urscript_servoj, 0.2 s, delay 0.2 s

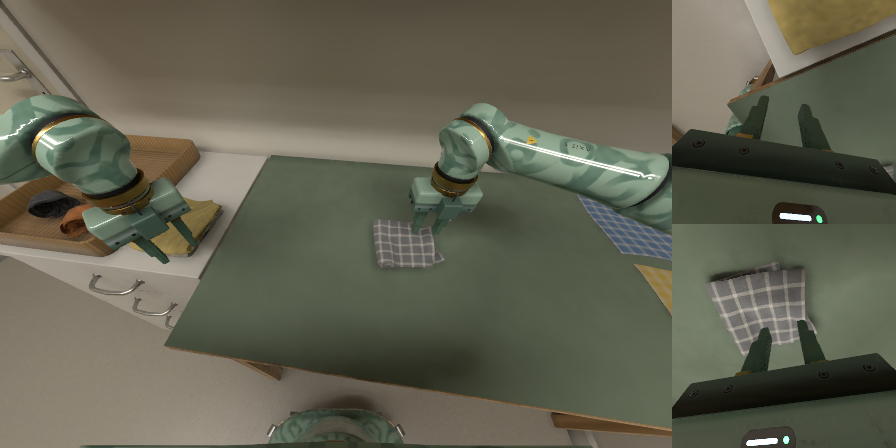R joints 95 45 -84 108 -131 112 27, 501 -197 873, 0 2 -100, -1 -100 -2, 35. L joints 128 66 -115 125 -113 99 -108, 423 292 911, -1 -1 -100, 72 -69 0, 40. Torso joints 225. Base. Head 0 50. Camera 194 0 1253, 64 0 -77, 0 -100 0
servoj([1.6617, 0.7861, -1.4581, 1.8826, -2.2907, 1.9506, 0.4660]) # right
rq_move(173) # right
servoj([2.2261, 1.1559, -2.0037, 2.1861, -1.9742, 1.7344, -1.8870]) # left
rq_move(161) # left
set_torso([0.225])
set_base([0.000, 0.000, 0.0000])
set_head([0.0004, 0.8743])

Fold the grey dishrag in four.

servoj([1.5757, 0.8790, -1.4545, 1.9943, -2.3069, 1.8839, 0.5176]) # right
servoj([2.2257, 1.1557, -2.0040, 2.1851, -1.9745, 1.7342, -1.8877]) # left
